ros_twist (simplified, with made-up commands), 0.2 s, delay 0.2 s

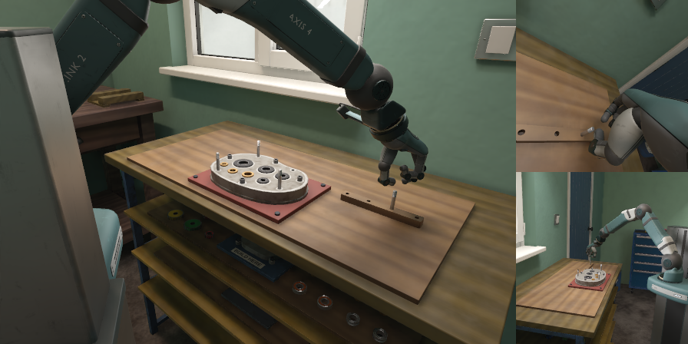R 98 -647 82, 0 0 -100, 3 -100 0, 8, tips 18 31 107, 18 63 108, 6 44 74. Base. Camera -421 -224 385, 88 -22 -41, -24 -97 1

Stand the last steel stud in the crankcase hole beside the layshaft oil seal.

twist: {linear: {x: 0.000, y: 0.000, z: 0.000}, angular: {x: 0.00, y: 0.00, z: 0.00}}
gripper: {position: 0.008}
thumb: {thumb_x: 0.000, thumb_y: 0.000, thumb_z: 0.000}
index: {index_x: 0.000, index_y: 0.000, index_z: 0.000}
middle: {middle_x: 0.000, middle_y: 0.000, middle_z: 0.000}
cmd_vel: {linear: {x: 0.000, y: 0.000}, angular: {z: 0.00}}
